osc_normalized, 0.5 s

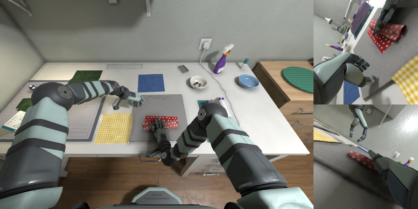R 468 12 108, 46 36 -81, 88 -10 46, 25, tips 47 87 63, 23 120 81, 4 129 86, -15 121 83. L 616 123 187, 16 2 -99, -16 99 0, 30, tips 13 -18 104, 18 -60 105, 3 -61 105, -11 -62 102. Base. Head 0 52. Camera 131 1 817, 61 0 -79, 0 -100 0

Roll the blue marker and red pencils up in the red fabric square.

[0.074, 0.002, -0.007, 0.000, 0.000, 0.000, 0.38, 0.000, 0.000, 0.000, 0.000, 0.000, 0.000, 0.000, 0.000, 0.000, -0.001, 0.002, -0.006, 0.000, 0.000, 0.000, 0.000, 0.000, 0.000, 0.25, 0.000, 0.000, 0.000, 0.000, 0.000, 0.000, 0.000, 0.000, 0.000, 0.000, 0.000, 0.000, 0.000, 0.000, 0.000, 0.000, 0.000]
